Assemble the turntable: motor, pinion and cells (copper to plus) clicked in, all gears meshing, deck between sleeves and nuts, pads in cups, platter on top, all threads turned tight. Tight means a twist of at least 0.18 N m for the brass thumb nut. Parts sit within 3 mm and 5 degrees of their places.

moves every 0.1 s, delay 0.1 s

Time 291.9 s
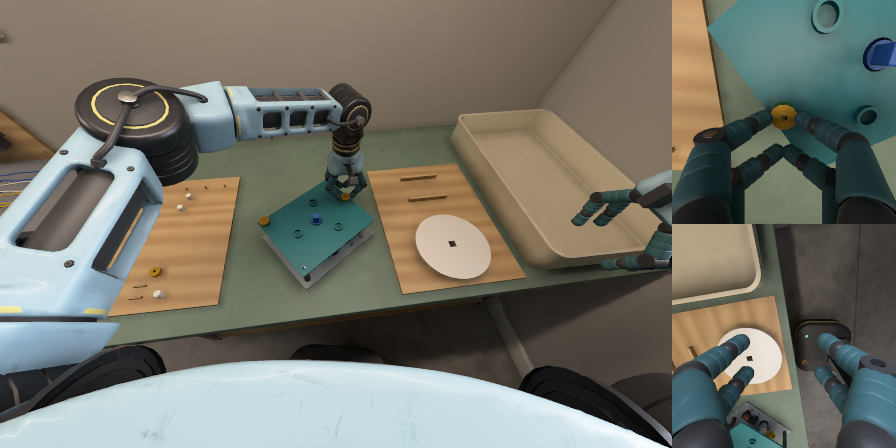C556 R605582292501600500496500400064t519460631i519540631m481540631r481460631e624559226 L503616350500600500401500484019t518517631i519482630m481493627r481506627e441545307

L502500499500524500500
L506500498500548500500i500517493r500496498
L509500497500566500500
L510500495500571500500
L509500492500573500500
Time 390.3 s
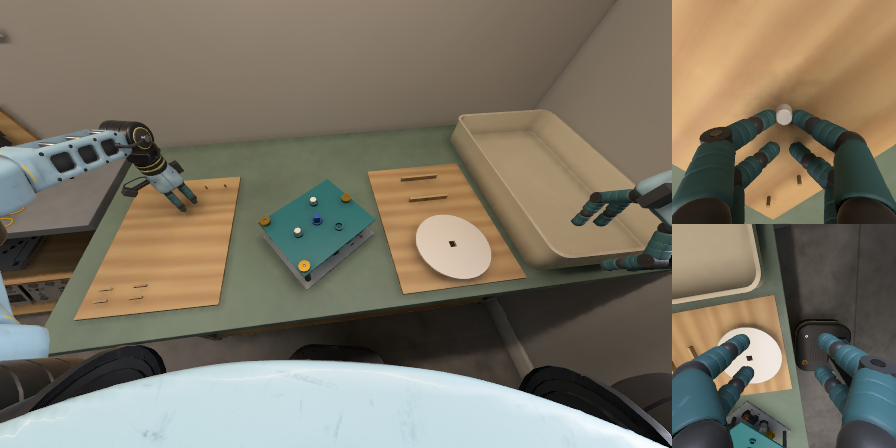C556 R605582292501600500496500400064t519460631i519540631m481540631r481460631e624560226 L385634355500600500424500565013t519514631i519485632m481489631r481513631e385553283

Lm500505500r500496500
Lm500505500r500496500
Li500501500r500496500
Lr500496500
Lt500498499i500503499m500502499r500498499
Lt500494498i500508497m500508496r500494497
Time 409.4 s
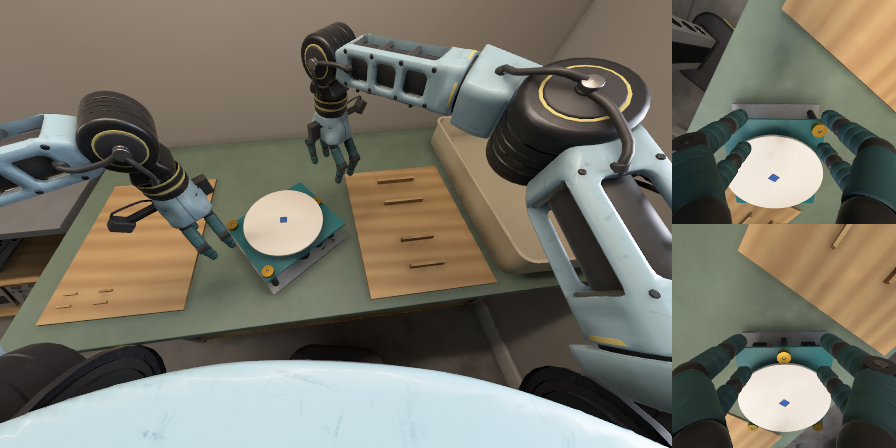C556 R496594352500600500566500425069t519457631i519542631m481543631r481458631e552538300 L436597304500600500434500575069t519543631i519458631m481458631r481542631e374544261

R503497500 L498489482
hold
hold
hold
hold
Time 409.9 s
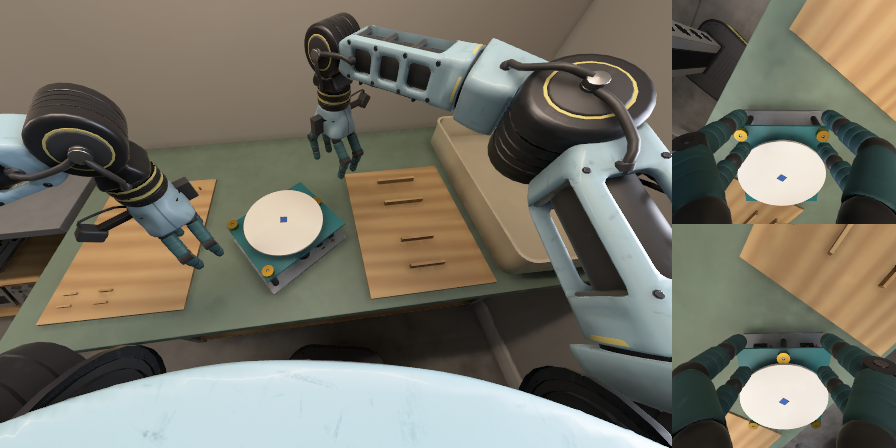C556 R497593353500600500566500425069t519457631i519542631m481543631r481457631e552537300 L434593299499600500434499575069t519543631i519458631m481457631r481543631e373546256

hold
hold
L502500499
R503500499 L503499498
L503499498
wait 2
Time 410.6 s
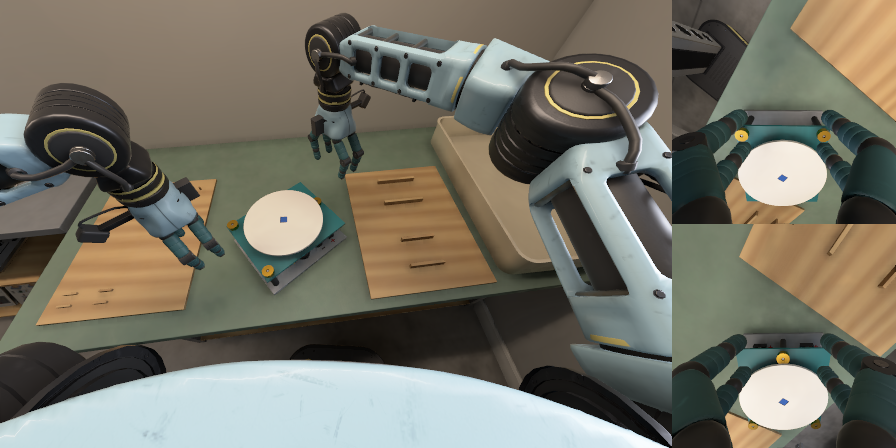C556 R497593353500600500566500425069t519457631i519542631m481543631r481457631e553537300 L435593299499600500434500575069t519543631i519458631m481457631r481543631e373546256

hold
hold
hold
hold
hold
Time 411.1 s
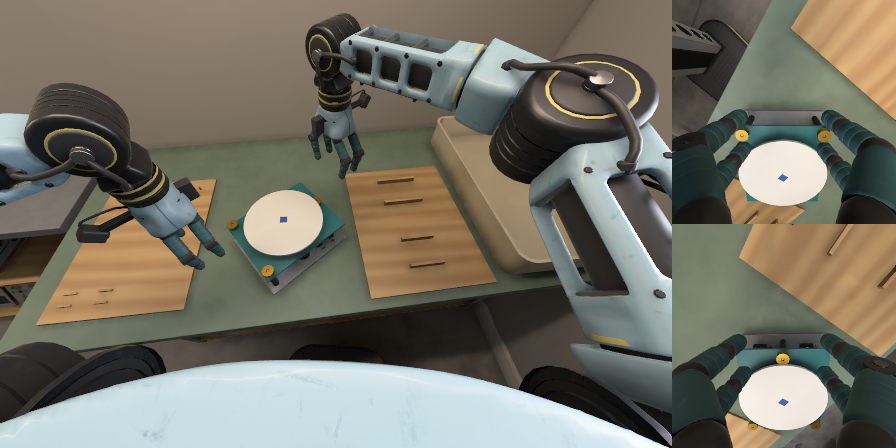C556 R497593353500600500566500425069t519457631i519542631m481543631r481457631e553537300 L435593299499600500434500575069t519543631i519458631m481457631r481543631e373546256

hold
hold
hold
hold
hold
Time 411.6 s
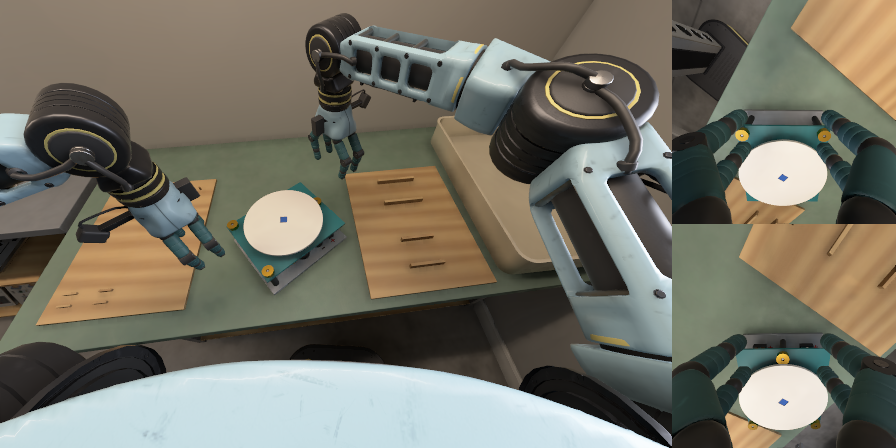C556 R497593353500600500566500425069t519457631i519542631m481543631r481457631e553537300 L435593299499600500434500575069t519543631i519458631m481457631r481543631e373546256

done
